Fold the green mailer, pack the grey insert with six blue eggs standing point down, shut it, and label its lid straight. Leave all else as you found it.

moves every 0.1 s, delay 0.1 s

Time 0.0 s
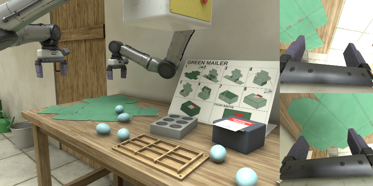C511 R467534556500600500432500427094e540516533 L405522475500600500432500427094e399482394

hold
R500498500 L500498500
R500492500e500492500 L500492500e500492500
R500485500e500484500 L500485500e500484500
R499478500e500479500 L499478501e500479500
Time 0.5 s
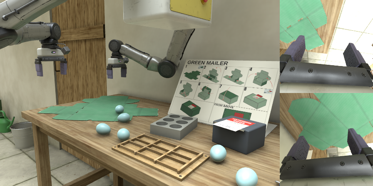C511 R467530556500600500432500427094e540512533 L405519475500600500432500427094e399479394

R500474500e499478501 L500474500e499478501
R500474500e499478501 L500474500e499478500
R500479500e500479500 L500479500e500479500
R500480500e500479500 L500480500e500479500
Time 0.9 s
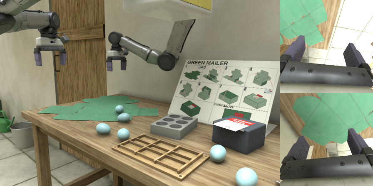C511 R467520556500600500432500427094e540503533 L404508475500600500432500427094e399469394

R500480500e500479500 L501480500e500479500
R500480500e500479500 L500480500e500479500
R500479500e500479500 L500479500e500479500
R500479500e500479500 L500479500e500479500
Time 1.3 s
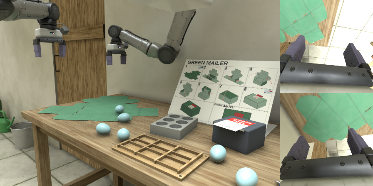C511 R467511556500600500432500427094e540494533 L405499475500600500432500427094e399460394

R500481500e501480499 L500482500e501480500
R500487500e502481498 L500487500e502483499
Le501491500
hold
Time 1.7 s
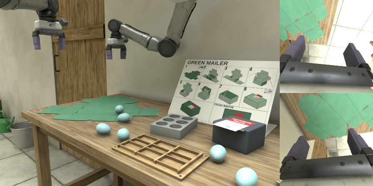C511 R467505556500600500432500427094e540486533 L405493475500600500432500427094e399453394

R501500500
hold
hold
hold
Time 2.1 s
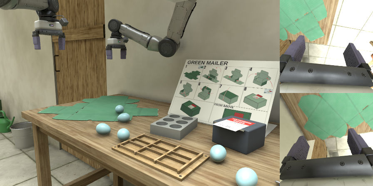C511 R467505556500600500432500427094e540487533 L405493475500600500432500427094e399453394

B500500502
B501500506
B502500511
B502500516
B503500521
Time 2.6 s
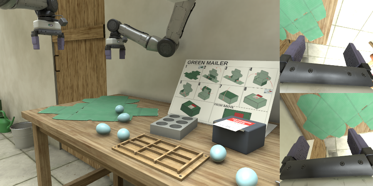C511 R464505555500600500433500425094e537487533 L403493473500600500434500425094e400453391

B503500525
B504500530
B505500534
B507499538
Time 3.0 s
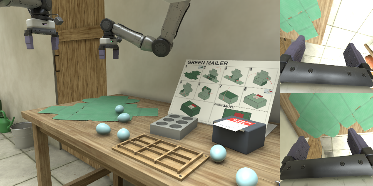C511 R454505551500600500440500420094e527487535 L400493464500600500440500420094e403453381

B508499543
B509499547
B510498551
B511497555
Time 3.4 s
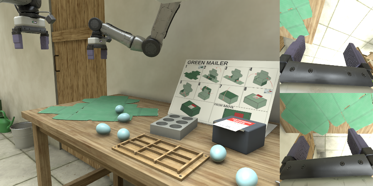C511 R437505542500600500451500413094e511487537 L395493449500600500451500413094e410453367

B513497559
B514496562
B515494565
B516493568
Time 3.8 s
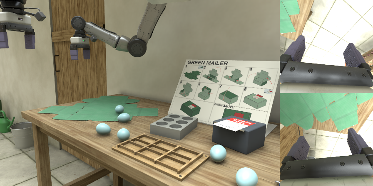C511 R416505529500600500468500405094e489487538 L392493430500600500468500405094e422453352

B518492571
B519490574
B519488576
B520486578
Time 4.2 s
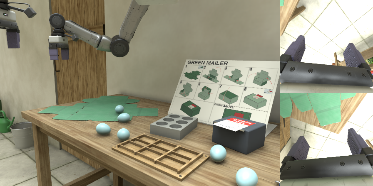C511 R394505511500600500489500401094e463487535 L392493409500600500489500401094e439453339

B520484580
B520482582
B520480583
B519478585
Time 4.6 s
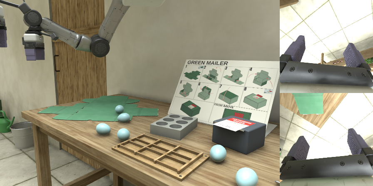C511 R373505485500600500517500401094e436487529 L400493387500600500517500401094e461453333

B518477586
B517475586
B516473587
L500500501 B514472587
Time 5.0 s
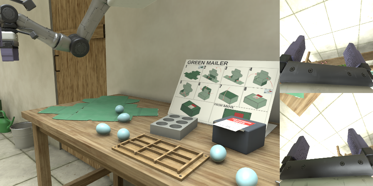C511 R363505463500600500539500408094e411487518 L411493373500600500539500408094e486453335

B512471586
B510471586
B508471586
B505471585
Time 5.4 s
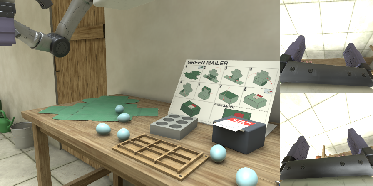C511 R359505435500600500564500423094e392487505 L432493363500600500564500423094e512453347

B503472584
B502473582
B501474580
B499475578
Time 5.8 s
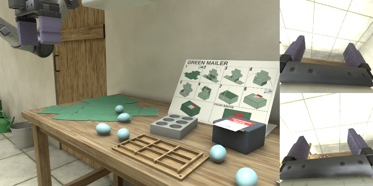C511 R365505416500600500579500439094e380487489 L451493362500600500579500439094e535453367

B497477577
B496479574
B495481571
B494482568
